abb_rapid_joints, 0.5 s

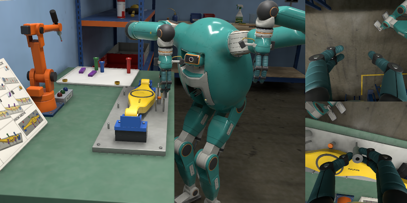R joints 120 19 -71 77 94 -95 23, 455 126 929, 0 -1 -100, 49 87 -1, 12, tips 0 -15 144, 12 14 146, -12 15 146. L joints 118 131 -75 121 -65 102 -119, 297 464 1034, 0 -1 -100, -76 -65 1, 59, tips 0 39 145, 12 -38 147, -12 -38 147. Torso joints 400. Base. Camera 1323 1058 1330, -62 -71 -34, -76 65 3
T_ROB_R: MoveAbsJ [120.3,18.6,-71.1,76.5,94.4,-94.9,23.3], vmax, fine, tool0;
T_ROB_R: g_MoveTo 12.1;
T_ROB_R: Set_thumb [0.0,-14.8,144.2];
T_ROB_R: Set_index [11.5,13.9,145.9];
T_ROB_R: Set_middle [-11.5,14.8,146.0];
T_ROB_L: MoveAbsJ [117.6,130.8,-74.7,121.4,-65.0,102.2,-119.1], vmax, fine, tool0;
T_ROB_L: g_MoveTo 59.4;
T_ROB_L: Set_thumb [0.0,38.8,145.5];
T_ROB_L: Set_index [11.5,-37.9,146.9];
T_ROB_L: Set_middle [-11.5,-37.6,146.6];
Set_torso [400.5];
Set_base [0.0,0.0,0.0];

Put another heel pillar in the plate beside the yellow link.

T_ROB_R: MoveAbsJ [118.8,20.0,-71.2,80.5,92.5,-92.5,25.3], vmax, fine, tool0;
T_ROB_R: g_MoveTo 0.0;
T_ROB_R: Set_thumb [0.0,0.5,137.1];
T_ROB_R: Set_index [11.5,2.0,141.5];
T_ROB_R: Set_middle [-11.5,1.2,140.8];
T_ROB_L: g_MoveTo 60.5;
T_ROB_L: Set_thumb [0.0,39.7,145.4];
T_ROB_L: Set_index [11.5,-38.6,146.9];
